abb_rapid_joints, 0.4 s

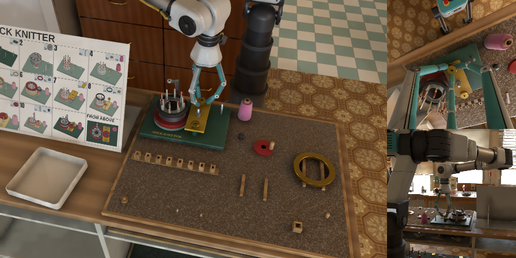R joints 86 46 -98 113 -100 82 -151, 424 -130 873, 1 -2 -100, 78 63 0, 23, tips 0 -17 199, 16 9 200, -15 10 200. Torso joints 371. Base. Camera 1214 7 1583, -68 -13 -72, -23 97 4
MoveAbsJ [86.0,45.9,-97.6,112.9,-99.7,82.0,-150.6], vmax, fine, tool0;
g_MoveTo 22.7;
Set_thumb [0.0,-16.8,198.9];
Set_index [15.9,9.1,199.8];
Set_middle [-15.5,9.6,199.8];
Set_torso [371.3];
Set_base [0.0,0.0,0.0];

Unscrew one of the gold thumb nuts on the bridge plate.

MoveAbsJ [84.2,46.0,-94.8,112.8,-100.1,83.8,-97.5], vmax, fine, tool0;
g_MoveTo 27.3;
Set_thumb [0.0,-18.7,199.0];
Set_index [17.9,10.4,199.7];
Set_middle [-17.9,10.2,199.3];
Set_torso [372.2];
Set_base [0.0,0.1,0.0];
